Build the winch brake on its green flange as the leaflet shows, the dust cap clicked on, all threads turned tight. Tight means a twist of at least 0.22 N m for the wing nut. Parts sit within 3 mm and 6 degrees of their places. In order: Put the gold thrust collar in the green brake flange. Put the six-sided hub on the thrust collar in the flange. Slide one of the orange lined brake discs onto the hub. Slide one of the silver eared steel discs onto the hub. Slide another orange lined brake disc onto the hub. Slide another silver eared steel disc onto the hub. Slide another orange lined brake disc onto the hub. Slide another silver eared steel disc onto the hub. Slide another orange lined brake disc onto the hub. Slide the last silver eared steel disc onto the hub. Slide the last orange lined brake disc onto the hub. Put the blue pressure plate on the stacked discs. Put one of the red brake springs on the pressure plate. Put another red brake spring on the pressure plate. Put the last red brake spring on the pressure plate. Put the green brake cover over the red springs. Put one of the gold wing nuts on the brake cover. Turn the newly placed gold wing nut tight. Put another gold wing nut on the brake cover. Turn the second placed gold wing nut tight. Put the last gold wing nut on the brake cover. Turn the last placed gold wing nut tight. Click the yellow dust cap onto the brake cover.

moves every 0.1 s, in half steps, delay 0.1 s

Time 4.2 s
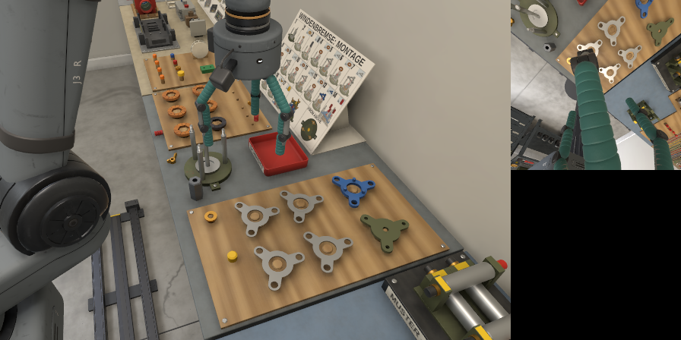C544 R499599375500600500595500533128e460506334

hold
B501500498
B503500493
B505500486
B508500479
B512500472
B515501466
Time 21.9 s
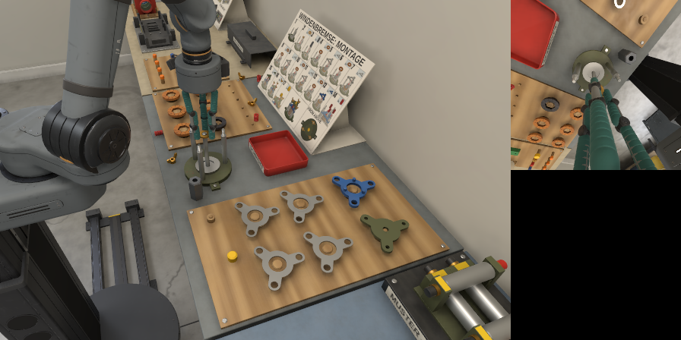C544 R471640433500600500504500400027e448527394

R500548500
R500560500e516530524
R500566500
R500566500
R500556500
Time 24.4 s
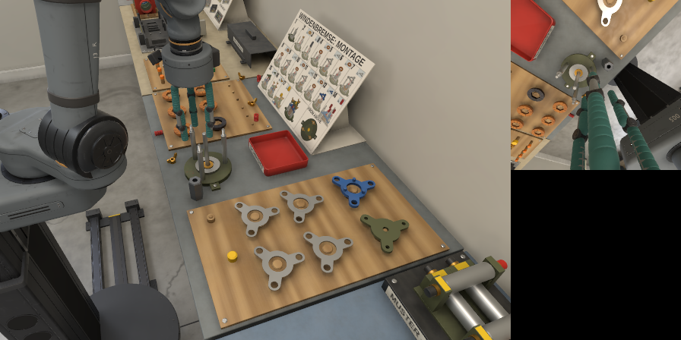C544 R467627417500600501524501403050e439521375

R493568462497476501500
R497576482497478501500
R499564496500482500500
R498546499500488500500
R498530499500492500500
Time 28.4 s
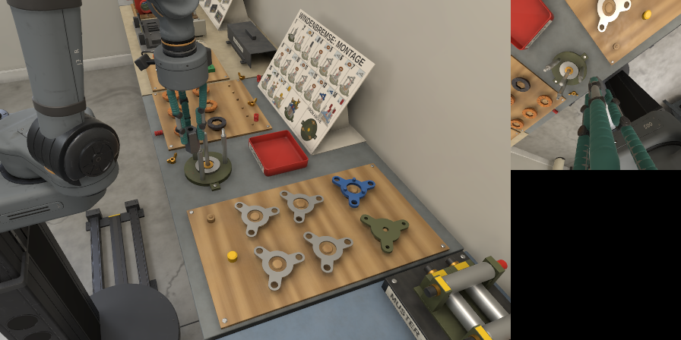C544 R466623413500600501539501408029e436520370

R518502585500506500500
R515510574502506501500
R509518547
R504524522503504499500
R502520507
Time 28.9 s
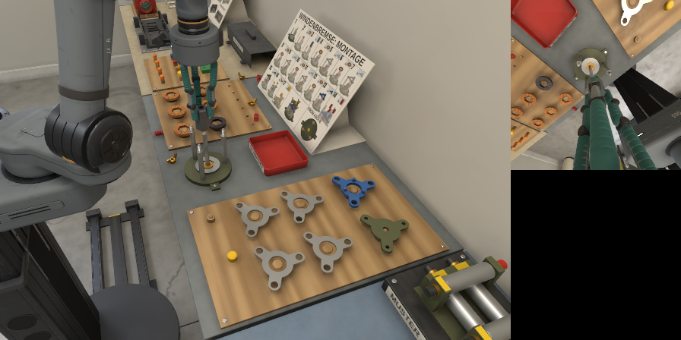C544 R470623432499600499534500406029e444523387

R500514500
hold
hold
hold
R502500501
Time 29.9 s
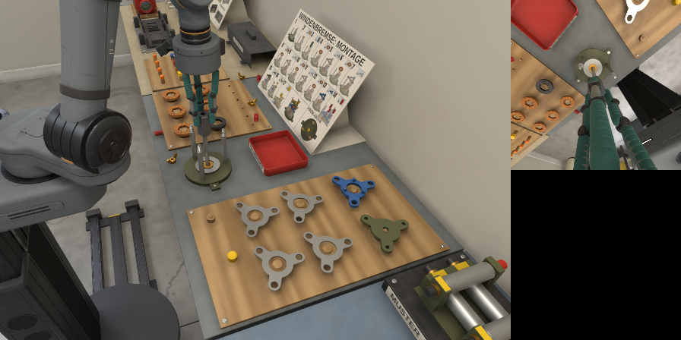C544 R471629433500600500532501405029e445524389

R500508500
hold
hold
hold
R500512500
R500530500
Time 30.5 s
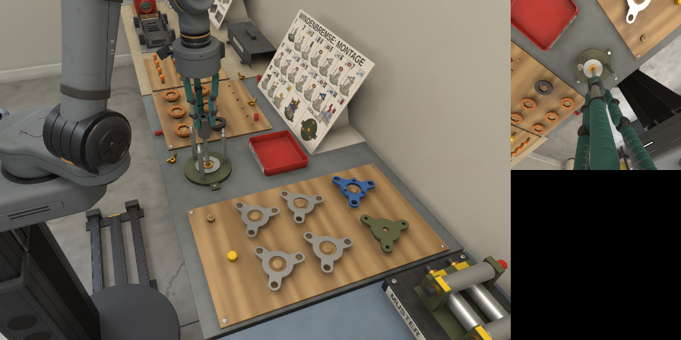C544 R471630433500600500532500405029e446525389

R500548500
R502558501
R503564499e518528524
R503566499
R503558499
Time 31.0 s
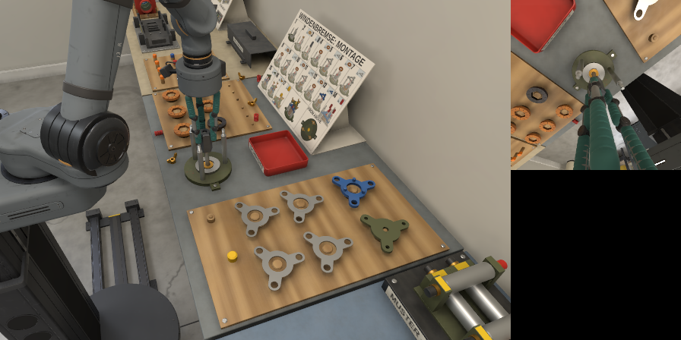C544 R471644433500600500532500405029e449529395

R503544499
R503528499
R503516499500500500510
hold
R502500501
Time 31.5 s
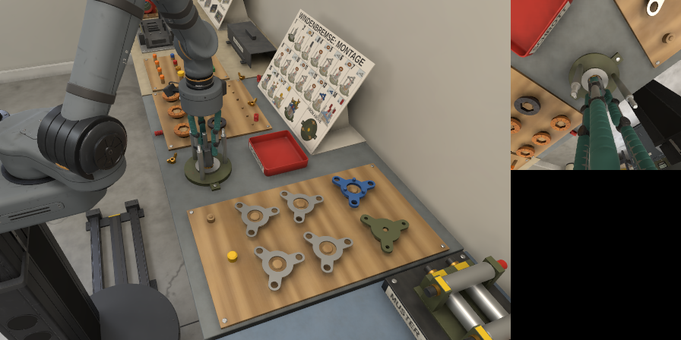C544 R471655433500600500532500405031e452535401

hold
R497496501
R498482499
R500466500
R500448500
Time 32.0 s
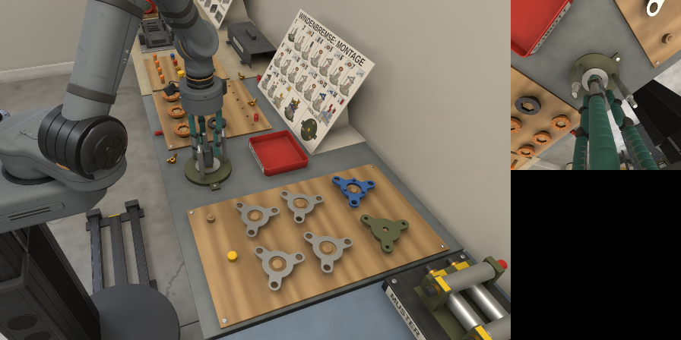C544 R471653433500600500532500405039e452534400

R500434500
R500432500
R497434503500500500537
R487442521500504500500
R476454543498510499500
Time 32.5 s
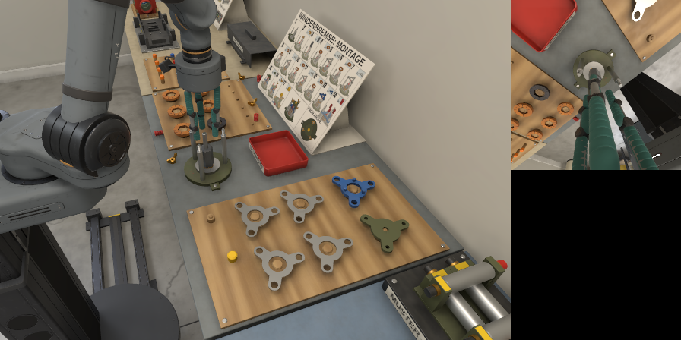C544 R471637433500600501532501405040e447527392

R465486567497514501500
R456518583499516502500
R453542586500516500500
R453550584500516500500
R455558578500516500500
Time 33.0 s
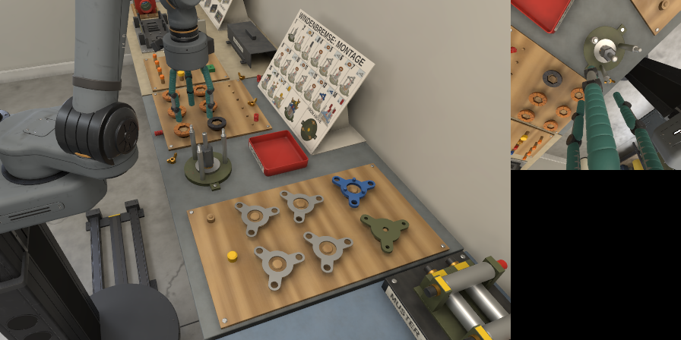C544 R461635451500600500520500402076e445528404

R461562574501514498500
R465560565503512499500
R471554552502512501500
R481542534502510501500
R489528522
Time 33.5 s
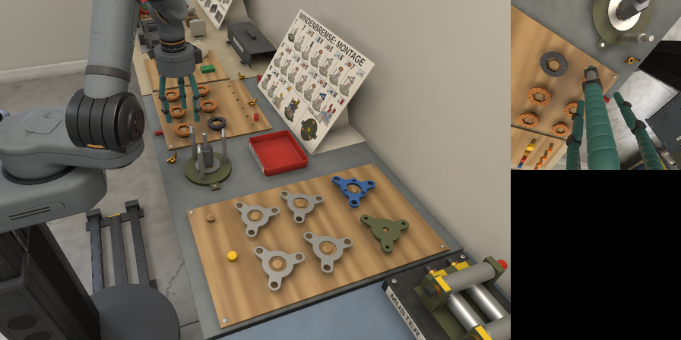C544 R451651469500600499507499400076e443538425

R495514511
hold
hold
hold
R500516500500502500500
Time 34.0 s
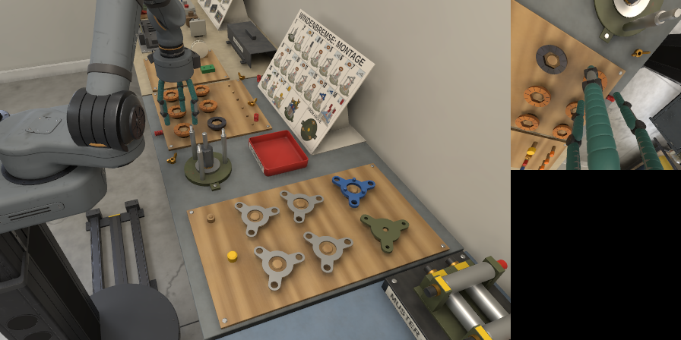C544 R449655472500600500505500400076e443541429

R500534500
R502542501
R502538501502500501500
R500528500
R498516499
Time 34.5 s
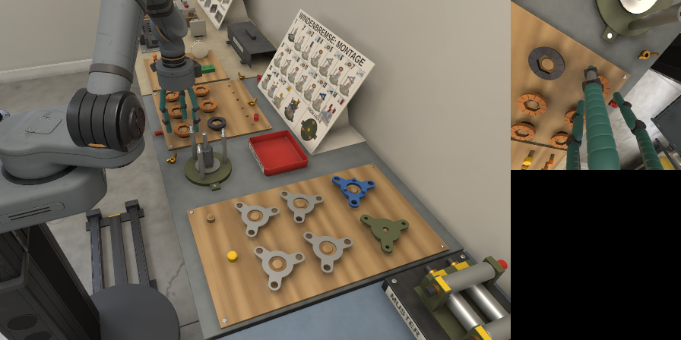C544 R449663472500600500504500400076e443545432

R500506500
Re499514491
Re497512489
R500500500500500500474
hold
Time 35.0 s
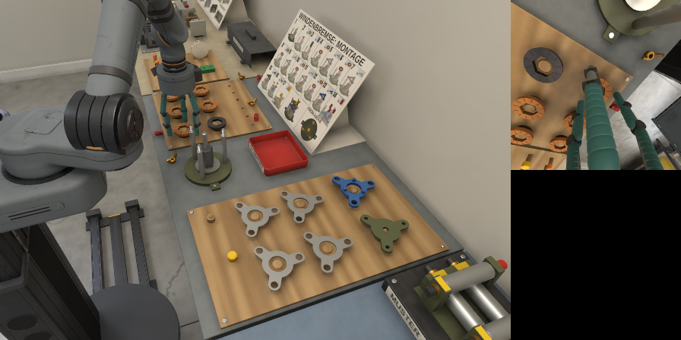C544 R449665472500600500504500400076e443548432

hold
hold
hold
hold
hold
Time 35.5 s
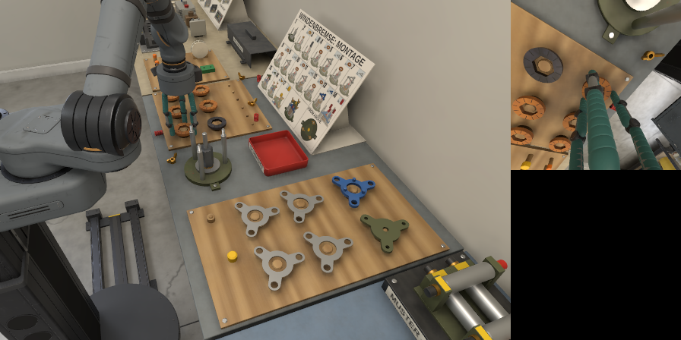C544 R449665472500600500504500400059e443548432

hold
hold
hold
R500482500
R501464498
R503448490
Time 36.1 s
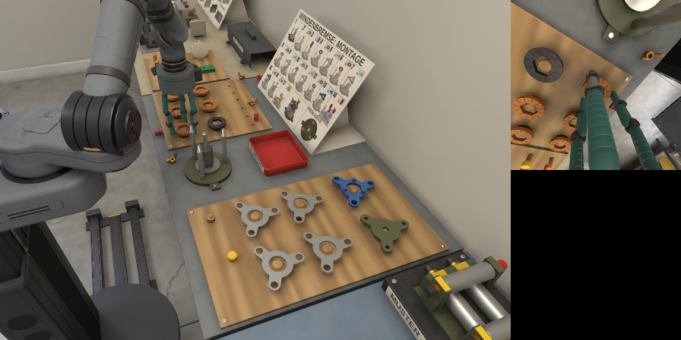C544 R449664472500600500504500400058e443547431

R508438481
R518432470
R526428456
R529430446
R531436440
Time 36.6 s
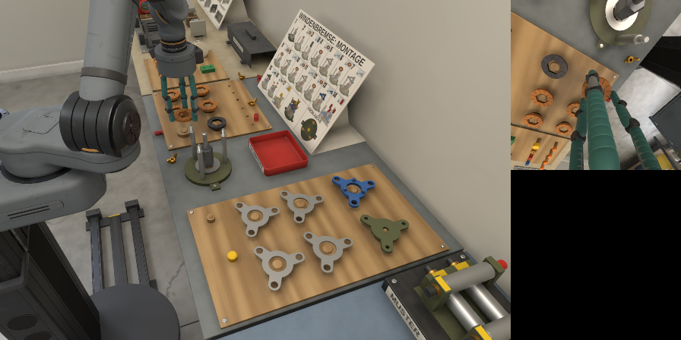C544 R453647466500600501504501400058e444536419

R534442437
R535446433498498499500
R536452430
R539462426
R542482425
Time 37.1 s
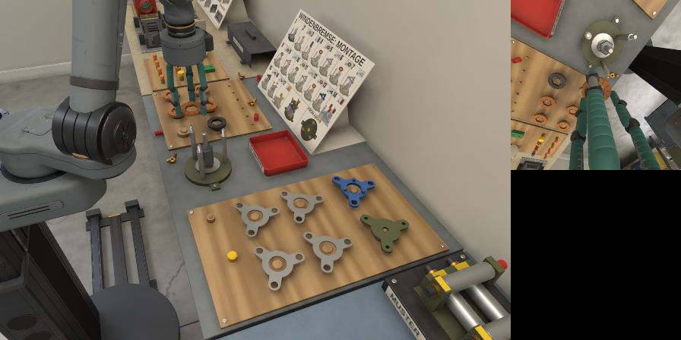C544 R462631448500600501505501400058e444527400

R539502428
R528526450
R514544475
R505554491
R501554498
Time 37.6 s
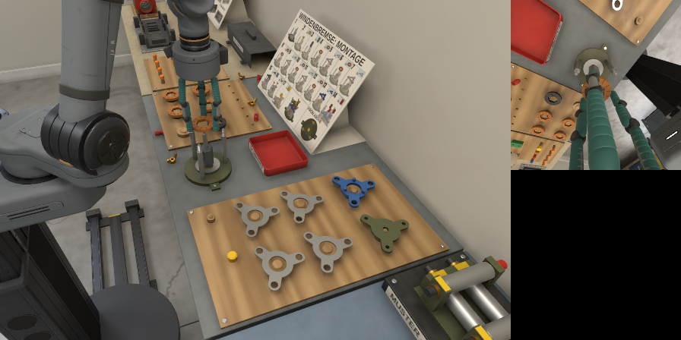C544 R470634433500600500505500400058e446526391

R500552500
R500550500
R500536500e506520514
R500520500
R500508500
